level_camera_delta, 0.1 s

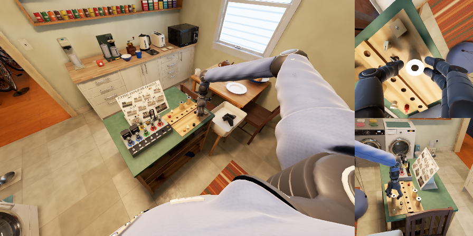R 206 793 761, 0 100 -1, 5 -1 -100, 50, tips 0 -37 176, 15 36 178, -15 36 178. Base. Head -17 49. Camera 1725, 1 76 65, 100 -1 0

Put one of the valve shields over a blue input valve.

R501502500500500500501t500499500i500501500m500500500 B500500500
